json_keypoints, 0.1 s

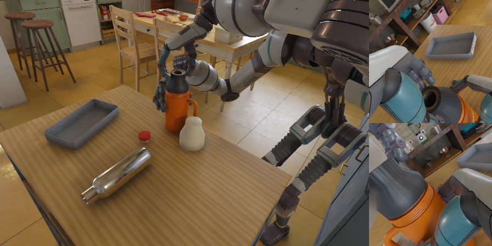R 611 -192 113, 3 92 -40, 100 -4 0, 87, tips 22 8 154, 29 118 157, 6 113 155. L 614 -186 245, 0 2 -100, -100 10 0, 62, tips 21 -17 153, 34 -99 155, 9 -99 155. Base. Camera 922 501 581, -36 -72 -60, -91 41 5
{"right": {"points": [607.1, -301.7, 160.8, 557.4, -189.9, 112.6, 664.7, -193.8, 112.5], "thumb": [21.7, 7.9, 153.9], "index": [28.8, 118.4, 156.8], "middle": [5.7, 112.9, 155.2]}, "left": {"points": [614.0, -189.1, 365.2, 573.0, -182.4, 245.4, 654.4, -190.2, 245.0], "thumb": [21.4, -16.7, 153.1], "index": [33.9, -98.9, 154.6], "middle": [9.3, -99.1, 154.8]}, "base": [0.0, 0.0, 0.000]}

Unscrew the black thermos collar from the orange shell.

{"right": {"points": [607.6, -301.5, 160.9, 565.1, -190.0, 112.9, 657.5, -193.3, 112.5], "thumb": [24.4, 43.9, 149.9], "index": [28.5, 107.7, 159.0], "middle": [6.3, 97.6, 154.0]}, "left": {"points": [614.0, -186.0, 364.7, 578.8, -164.8, 244.9, 649.1, -206.1, 244.6], "thumb": [21.4, -16.7, 153.2], "index": [34.0, -99.4, 154.6], "middle": [9.3, -98.9, 154.8]}, "base": [0.0, -0.2, 0.000]}
